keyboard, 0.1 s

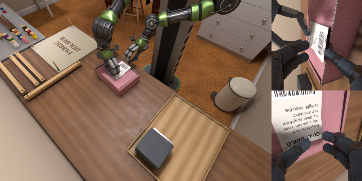R -112 595 488, 31 84 -44, 65 -52 -55, 19, tips 0 -19 146, 12 17 147, -12 17 146. L -36 589 583, -65 40 -64, 28 92 29, 25, tips 0 22 145, 12 -21 147, -12 -21 147. Base. Camera 690, 1 84 54, 100 -1 0

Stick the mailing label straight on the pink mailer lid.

R> z22 L> f1
